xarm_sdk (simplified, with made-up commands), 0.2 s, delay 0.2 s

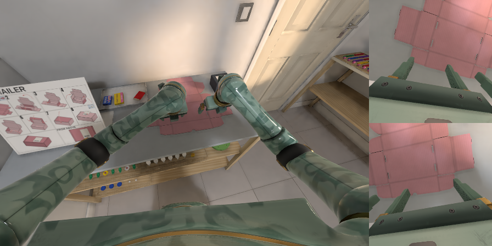R 533 -167 909, 40 7 -91, 17 -99 0, 110. L 503 24 911, 39 6 -92, 18 -98 1, 80. Base. Camera 141 -5 1356, 58 -4 -81, -8 -100 0
right.set_servo_cartesian([533.4, -167.1, 909.4, -179.9, -23.8, 9.6])
right.set_gripper_position(850)
left.set_servo_cartesian([502.7, 23.8, 911.0, 179.6, -23.3, 10.3])
left.set_gripper_position(618)
base.move(0.0, 0.0, 0.0)

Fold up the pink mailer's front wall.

right.set_servo_cartesian([533.6, -167.5, 909.1, -179.8, -23.8, 9.6])
left.set_servo_cartesian([503.0, 24.0, 910.7, 179.6, -23.3, 10.8])
base.move(39.0, 17.3, -1.9)
